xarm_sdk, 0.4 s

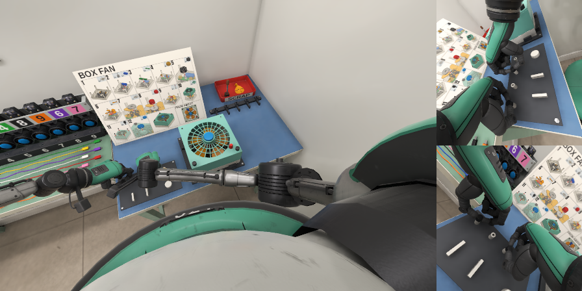R 370 167 819, 1 0 -100, 94 34 1, 2, tips 18 34 106, 19 59 108, 7 43 71, -10 40 63, -21 39 57. L 360 268 819, 0 -1 -100, -57 82 0, 2, tips 18 -33 106, 19 -58 108, 7 -43 71, -10 -40 63, -21 -39 57. Base. Head -15 59. Camera 72 -17 1434, 49 -13 -86, -26 -97 0
right.set_servo_cartesian([370.1, 166.6, 819.3, 179.7, 0.3, 110.2])
right.set_gripper_position(20)
right.move_thumb(17.5, 33.6, 105.9)
right.move_index(18.8, 58.5, 108.0)
right.move_middle(6.7, 43.3, 70.7)
right.move_ring(-9.7, 40.0, 63.0)
right.move_little(-20.8, 39.4, 56.6)
left.set_servo_cartesian([360.2, 268.3, 819.0, -179.7, -0.4, -145.0])
left.set_gripper_position(22)
left.move_thumb(17.7, -33.4, 105.7)
left.move_index(19.1, -58.3, 108.1)
left.move_middle(6.6, -43.4, 71.5)
left.move_ring(-9.7, -40.4, 63.3)
left.move_little(-21.2, -39.4, 57.3)
base.move(0.0, 0.0, 0.0)
head.move(-15.0, 58.7)

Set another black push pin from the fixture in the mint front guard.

right.set_servo_cartesian([369.5, 166.3, 894.0, 179.7, 0.2, 110.6])
right.set_gripper_position(0)
right.move_thumb(19.5, 49.4, 97.7)
right.move_index(22.3, 41.5, 97.7)
right.move_middle(6.7, 43.3, 66.7)
right.move_ring(-9.7, 39.9, 59.0)
right.move_little(-20.8, 39.4, 53.9)
left.set_servo_cartesian([360.9, 268.6, 891.4, -179.7, -0.4, -144.5])
left.set_gripper_position(0)
left.move_thumb(19.7, -49.2, 97.8)
left.move_index(21.8, -40.2, 97.0)
left.move_middle(6.6, -43.5, 66.4)
left.move_ring(-9.7, -40.3, 58.4)
left.move_little(-21.1, -40.7, 53.9)
base.move(-0.1, 0.1, 0.0)
